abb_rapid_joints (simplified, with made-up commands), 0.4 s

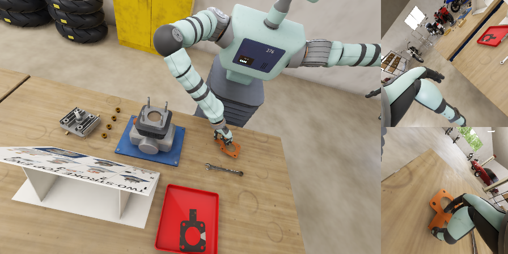R joints 99 49 -117 115 -140 18 -139, 411 -49 17, 0 0 -100, 28 96 0, 25, tips 14 16 102, 12 69 101, 6 38 53. L joints 135 112 -88 127 -111 100 -167, 392 330 397, 0 0 -100, -100 0 0, 81, tips 13 10 103, 18 -89 104, 3 -90 105. Torso joints 211. Base. Camera 872 -250 665, -61 6 -79, -18 96 20
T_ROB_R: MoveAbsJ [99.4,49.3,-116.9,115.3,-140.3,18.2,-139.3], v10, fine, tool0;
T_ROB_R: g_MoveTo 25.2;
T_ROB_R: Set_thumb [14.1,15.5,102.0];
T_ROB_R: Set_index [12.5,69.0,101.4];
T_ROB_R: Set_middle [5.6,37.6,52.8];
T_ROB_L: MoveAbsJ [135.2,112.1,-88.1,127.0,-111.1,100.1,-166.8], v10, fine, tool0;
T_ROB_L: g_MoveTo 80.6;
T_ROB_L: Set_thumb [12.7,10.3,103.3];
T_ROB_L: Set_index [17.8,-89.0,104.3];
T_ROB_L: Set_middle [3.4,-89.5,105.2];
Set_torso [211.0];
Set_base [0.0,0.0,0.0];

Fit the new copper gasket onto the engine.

T_ROB_R: MoveAbsJ [105.1,50.9,-118.5,118.3,-136.2,17.4,-139.4], v80, fine, tool0;
T_ROB_R: g_MoveTo 10.1;
T_ROB_R: Set_thumb [14.6,33.5,94.7];
T_ROB_R: Set_index [15.4,44.3,93.7];
T_ROB_R: Set_middle [5.6,37.6,52.7];
T_ROB_L: MoveAbsJ [135.2,112.1,-88.2,127.0,-111.1,100.0,-166.8], v10, fine, tool0;
Set_base [0.0,0.1,0.0];
